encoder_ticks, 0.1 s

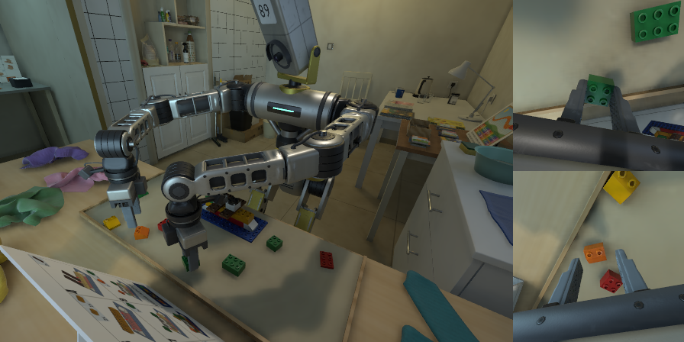R joints 82 33 -82 71 -97 92 -97, 547 -206 70, 0 0 -100, -71 -70 0, 45. L joints 88 0 -97 48 -87 83 23, 555 2 50, 0 0 -100, 42 91 0, 30. Torso joints 313. Base. Camera 802 303 493, -76 -43 -49, -51 86 5
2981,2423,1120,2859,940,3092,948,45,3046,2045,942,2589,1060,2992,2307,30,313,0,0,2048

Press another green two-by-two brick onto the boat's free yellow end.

2981,2423,1120,2860,939,3092,948,45,3077,2120,948,2766,1062,3005,2288,1,313,0,0,2048
